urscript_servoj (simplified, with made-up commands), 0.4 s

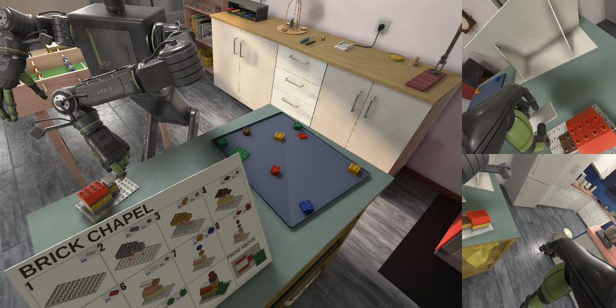R joints 109 47 -87 137 -106 92 -91, 379 -131 226, 0 0 -100, 100 0 0, 96, tips 15 -12 123, 21 106 124, 4 106 125, -13 107 122, -28 104 102. L joints 102 28 -110 105 74 -103 142, 478 175 106, 0 0 -100, -39 -92 0, 16, tips 17 -25 107, 17 -67 108, 6 -45 63, -10 -42 56, -22 -42 51. Torso joints 420. Base. Camera 859 588 626, -71 -16 -69, -22 98 1
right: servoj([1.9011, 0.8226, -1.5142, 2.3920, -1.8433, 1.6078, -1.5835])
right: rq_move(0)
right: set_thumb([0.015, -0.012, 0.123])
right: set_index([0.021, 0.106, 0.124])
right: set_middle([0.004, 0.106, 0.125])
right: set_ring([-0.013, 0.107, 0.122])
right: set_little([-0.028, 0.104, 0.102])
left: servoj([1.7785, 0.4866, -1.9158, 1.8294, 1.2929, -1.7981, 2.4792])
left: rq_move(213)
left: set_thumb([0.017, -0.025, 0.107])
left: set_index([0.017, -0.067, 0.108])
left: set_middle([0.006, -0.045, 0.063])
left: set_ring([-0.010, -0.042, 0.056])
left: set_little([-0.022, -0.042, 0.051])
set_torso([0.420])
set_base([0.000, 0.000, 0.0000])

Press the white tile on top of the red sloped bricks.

right: servoj([1.9020, 0.8222, -1.5131, 2.3928, -1.8420, 1.6081, -1.5823])
left: servoj([1.7063, 0.2742, -1.8818, 1.5870, 1.2835, -1.7941, 2.4527])
left: rq_move(254)
left: set_thumb([0.018, -0.033, 0.104])
left: set_index([0.018, -0.058, 0.105])
left: set_ring([-0.011, -0.042, 0.056])
left: set_little([-0.021, -0.041, 0.051])
